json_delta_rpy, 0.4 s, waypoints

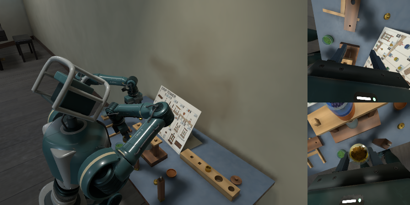R 300 87 173, 26 -5 -96, -16 -99 0, 55. L 466 268 188, 0 0 -100, 100 -1 0, 71. Base. Camera -98 -717 924, 51 69 -51, 80 -60 -3

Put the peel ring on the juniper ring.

{"right": {"position": {"x": 67.2, "y": -3.8, "z": 66.3}, "rotation": {"roll": -0.1, "pitch": -0.1, "yaw": 0.6}, "grip": 0.41}, "left": {"position": {"x": 0.1, "y": 0.2, "z": 0.4}, "rotation": {"roll": 0.2, "pitch": 0.2, "yaw": 0.0}}, "base": {"forward": -0.5, "left": -0.2, "turn_left": 0.0}}
